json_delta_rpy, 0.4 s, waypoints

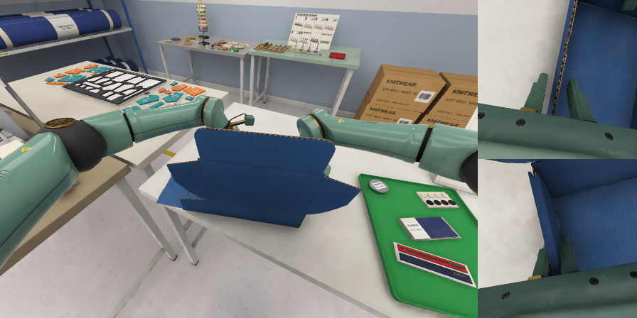R 506 -123 836, -37 2 -93, 5 100 0, 9. L 610 43 856, -2 -49 -87, -100 4 0, 30. Base. Head 7 44. Camera 187 10 1286, 71 9 -69, 13 -99 0

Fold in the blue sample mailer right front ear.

{"right": {"position": {"x": -0.2, "y": -0.1, "z": -0.2}, "grip": 0.00}, "left": {"position": {"x": -0.2, "y": 11.8, "z": 19.9}, "rotation": {"roll": -0.1, "pitch": 0.0, "yaw": 0.0}}, "base": {"forward": 0.1, "left": 0.1, "turn_left": 0.0}}
